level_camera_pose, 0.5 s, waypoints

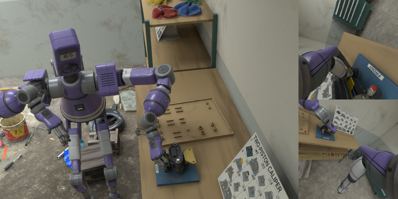R -469 925 1148, 1 100 0, 83 -1 -56, 96, tips 15 -12 123, 21 106 124, 4 106 125, -13 107 122. L -10 1120 1130, 49 87 -11, 14 4 99, 2, tips 15 -34 125, 16 -58 125, 6 -44 67, -10 -41 59. Base. Camera 2014, -4 55 83, 100 7 0
R383731537501600500583499444096t500500500i500500500m500500500r500500500 L497780533549587489514504599002t500500500i500500500m500500500r500500500 B500500500

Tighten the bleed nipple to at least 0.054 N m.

L498780532535586536424504565008t500504500i500496500r500500501
